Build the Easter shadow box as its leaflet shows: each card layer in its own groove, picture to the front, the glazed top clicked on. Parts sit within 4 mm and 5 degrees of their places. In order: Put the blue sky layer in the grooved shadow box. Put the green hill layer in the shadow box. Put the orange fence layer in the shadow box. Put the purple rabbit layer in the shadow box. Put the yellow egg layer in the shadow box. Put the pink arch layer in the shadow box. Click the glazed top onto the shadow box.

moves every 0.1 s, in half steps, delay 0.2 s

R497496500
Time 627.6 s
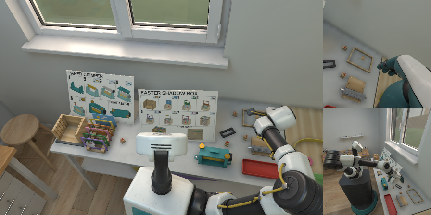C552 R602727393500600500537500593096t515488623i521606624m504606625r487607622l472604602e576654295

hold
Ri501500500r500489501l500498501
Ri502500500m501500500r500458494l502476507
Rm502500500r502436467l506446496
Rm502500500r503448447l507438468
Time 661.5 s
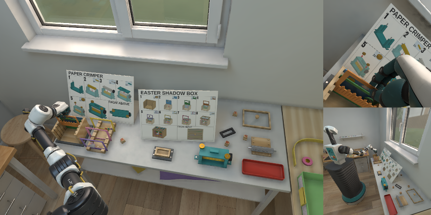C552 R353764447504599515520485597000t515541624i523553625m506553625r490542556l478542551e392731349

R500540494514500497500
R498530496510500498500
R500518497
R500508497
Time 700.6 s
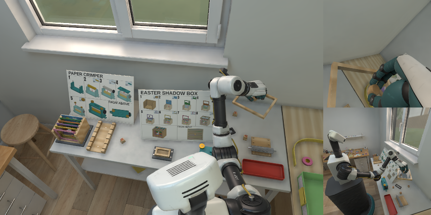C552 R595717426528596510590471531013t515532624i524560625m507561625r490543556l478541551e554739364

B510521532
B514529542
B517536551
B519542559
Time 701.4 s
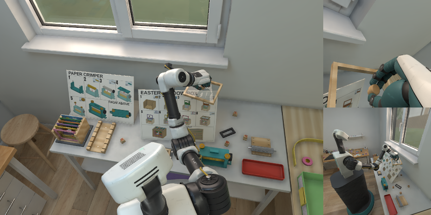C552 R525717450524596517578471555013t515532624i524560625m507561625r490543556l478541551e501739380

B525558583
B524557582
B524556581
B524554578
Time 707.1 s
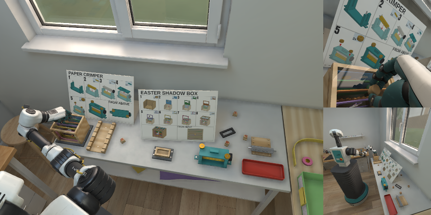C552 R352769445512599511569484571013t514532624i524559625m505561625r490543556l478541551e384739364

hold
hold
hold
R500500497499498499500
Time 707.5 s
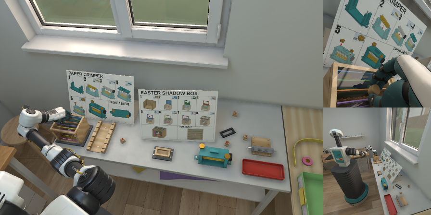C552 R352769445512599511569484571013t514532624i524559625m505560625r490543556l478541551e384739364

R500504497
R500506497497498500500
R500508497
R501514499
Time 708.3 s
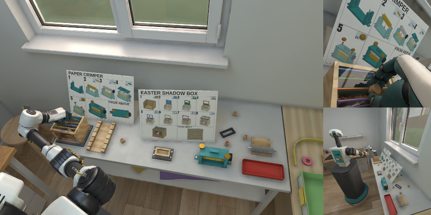C552 R352771445512599510568484572012t514533623i524559625m505561625r490543556l478541551e384738365

R503522497
hold
hold
R501512499
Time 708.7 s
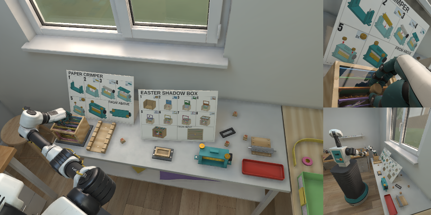C552 R352772445512599510568484572012t514533623i524560625m505562625r490543556l478541551e384738365

R503504497
R503496497
R503490497
R503488497
R503486497
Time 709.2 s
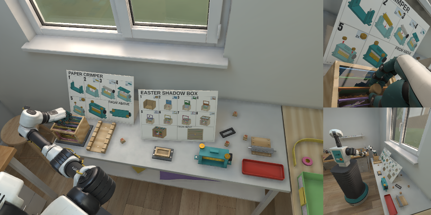C552 R352771445512599509568485572012t514533623i524560625m505562625r490543556l478541551e384738364

hold
Ri497490496
hold
R500490497
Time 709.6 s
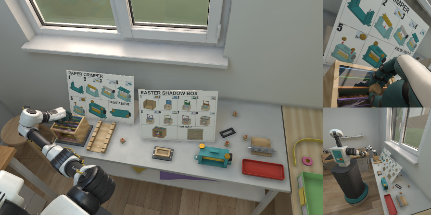C552 R352770445512599509568485572012t514533623i524560625m505562625r490543556l478541551e384739364

hold
hold
hold
R500494497500496500500
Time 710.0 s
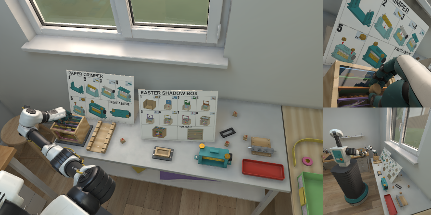C552 R352770445512599509568485572013t514533623i524560625m505561625r490543556l478541551e384738364

R498496496499492499500
R500502494
R500504494
R500508497
R500514497500498500500
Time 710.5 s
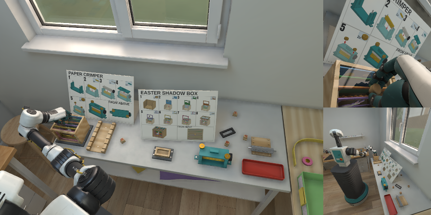C552 R352771445512599509565485575013t514533623i524560625m505561625r490543556l478541551e384739364

R500520497
R500526497
R500526497
R500528497
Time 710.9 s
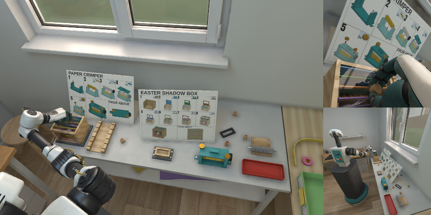C552 R352772445512599510565484575012t514533623i524560625m505561625r490543556l478541551e384739364

hold
R503526497
R503514497
R503504497
R500496497
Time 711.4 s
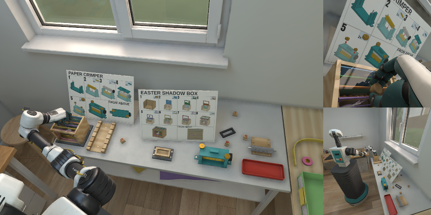C552 R352772445512599510565485575012t514534623i524560625m505562625r490543556l478541551e384739364

R501490496
R501488496
R501486496
hold
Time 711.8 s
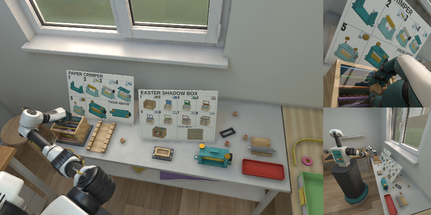C552 R352771445512599509564485575013t514533623i524560625m505562625r490543556l478541551e384739364

hold
R501490496
hold
hold
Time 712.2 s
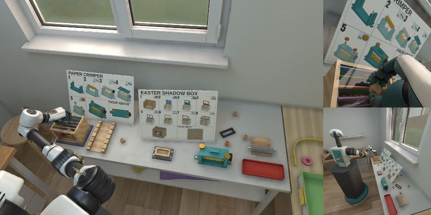C552 R352770445512599509564485575013t515533623i524560625m505562625r490543556l478541551e385739364

hold
R503494497501498501500
R503498497500494503500
R503502497
R500504497
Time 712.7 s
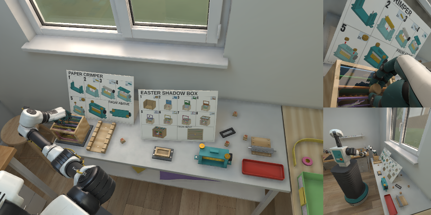C552 R352771445512599509564486576013t515533623i524560625m505561625r490543556l478541551e385741364

R500508497
R500514497
R500522497
R501530496
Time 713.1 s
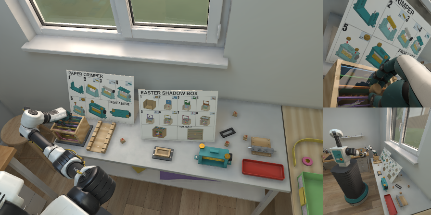C552 R352771445511599510563486577012t515533623i524560625m505561625r490543556l478541551e386741364

R501532496
hold
R501532499
R501530499
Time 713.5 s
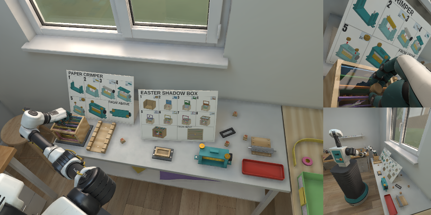C552 R352772445510599511563485576012t514534623i524560625m505562625r490543556l478541551e385741364

R503518497
R503504497
R501496496
R501492496
R501488496500500500500
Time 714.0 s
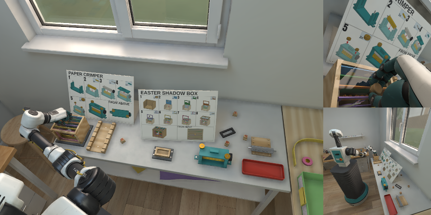C552 R352771445510599509563486577012t514533623i524560625m505562625r490543556l478541551e385741364

R501486496
hold
R501488496
hold
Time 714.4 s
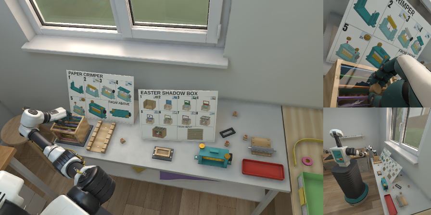C552 R352771445511599509563487577013t515533623i524560625m505562625r490543556l478541551e386741364

hold
hold
R500496497
R500498497
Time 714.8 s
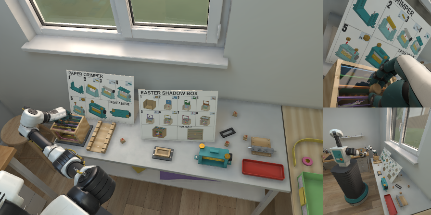C552 R352770445511599509563487577013t515533623i524560625m505562625r490543556l478541551e386741364

R501498496
R501498496
hold
hold
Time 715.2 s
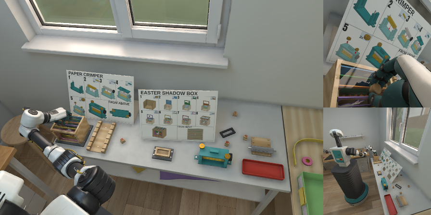C552 R352771445510599509563486577013t515533623i524560625m505562625r490543556l478541551e386741364

Rt501510497i499495499m501494498
Rt500499500i500499500m500499500
Rt500498500i500502500m500502500
Rt500496500i500504500m499504500
Rt500490500i500511499m500511499r500499502l500499501
Rt500481501i500519500m501519499r500497503l501497503
Rt500485501i500515500m501514500r500498506l501498505
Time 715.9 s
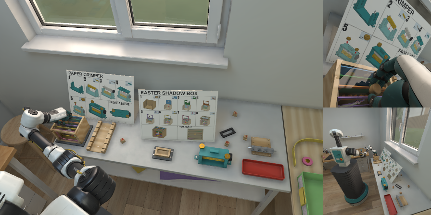C552 R352771445510599509563486577019t515530623i524564625m505565626r490543556l478541551e386741364

Rr500499504
Rt500494500m501501500
Rt500494500r500501504l500501503
Rt500493500
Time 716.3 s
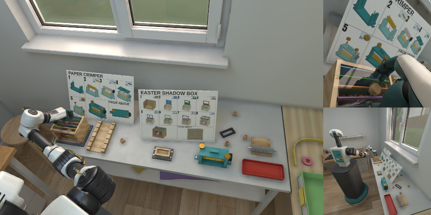C552 R352771445510599509563486577049t515516624i524580625m506581626r490541561l479539556e386741364

Rr500500502l500500503
Rt500494500r500499502
hold
R501490496
R501472496
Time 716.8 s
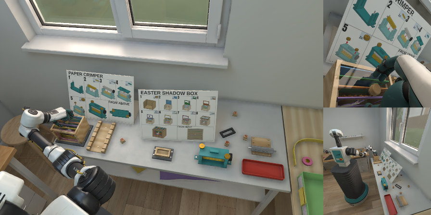C552 R352771445510599509563487577052t515513624i524581625m506580625r491540566l479539559e385741364

R500448497t500500501
R498424496t500503500
R497412494
R496408493t500503500
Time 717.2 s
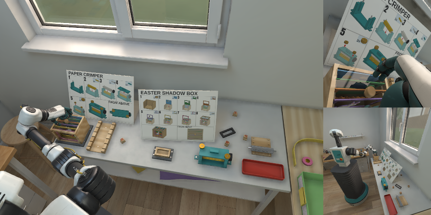C552 R351762445510599509563486577055t515511625i524581625m506580625r490540566l479539559e384739365

R496422493
R498440493
R500464494
R500482497
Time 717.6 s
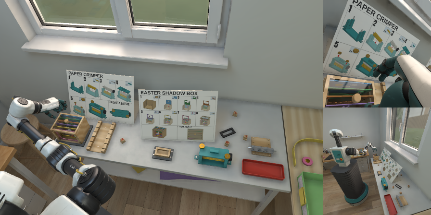C552 R351747444510599509563486577052t515513625i524581625m506580625r490540566l479539559e381732366

R500494497
hold
hold
hold
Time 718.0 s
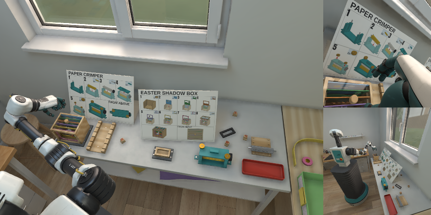C552 R350745444511599509563486577052t515513625i524581625m506580625r490540566l479539559e381731367

hold
hold
hold
hold
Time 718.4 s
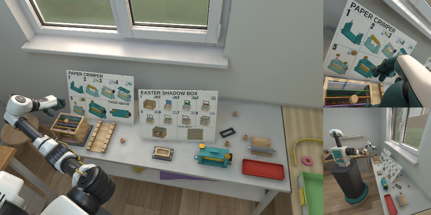C552 R350745444511599509563486577052t515513625i524581625m506580625r490540566l479539559e381731367

hold
hold
hold
hold
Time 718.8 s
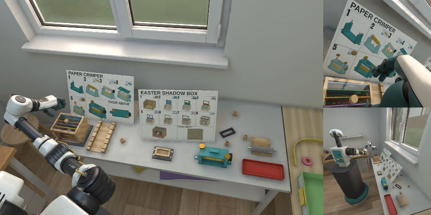C552 R350745444511599509563486577052t515513625i524581625m506580625r490540566l479539559e381731367

done
